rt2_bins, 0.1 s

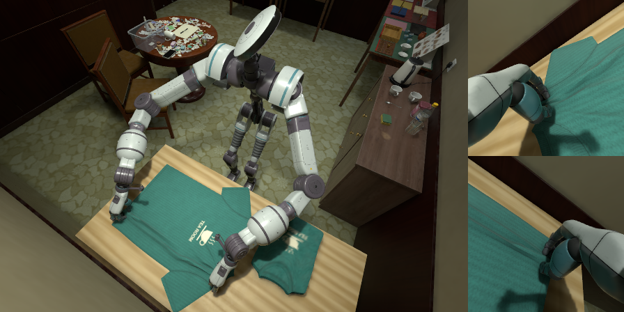R 895 -305 820, 1 0 -100, 100 -1 1, 21, tips 22 41 151, 30 80 153, 6 84 153. L 903 303 819, 0 1 -100, -100 0 0, 19, tips 22 -42 151, 30 -79 153, 6 -84 153. Base. Camera 985 370 2012, -51 -24 -83, -49 87 5

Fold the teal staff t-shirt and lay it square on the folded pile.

0 127 128 128 128 128 128 200 128 128 128 128 128 128 128 128 128 128 128 128 128 128 128 202 128 129 129 128 127 129 128 128 128 128 128 128
